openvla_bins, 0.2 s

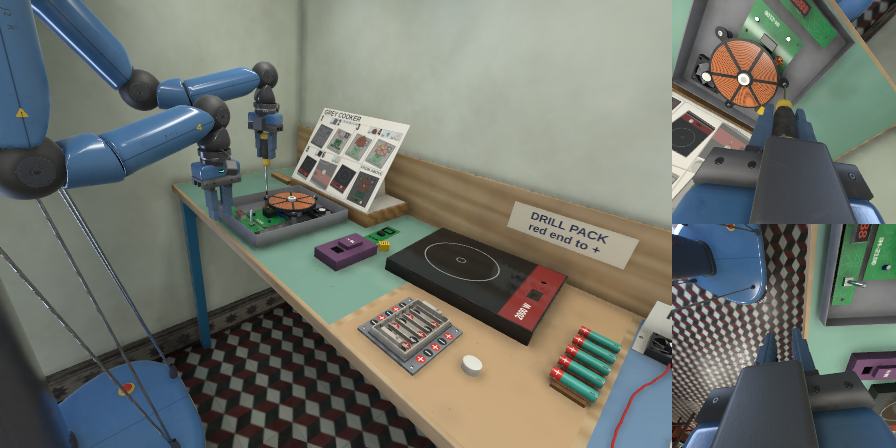R -275 -28 770, -7 90 43, 65 -29 70, 24. L -220 -221 1018, -7 90 43, -93 -21 29, 30. Base. Camera 1295, 7 -90 -43

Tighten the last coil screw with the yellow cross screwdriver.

128 128 128 128 128 128 65 128 126 128 132 74 102 1 128 128 128
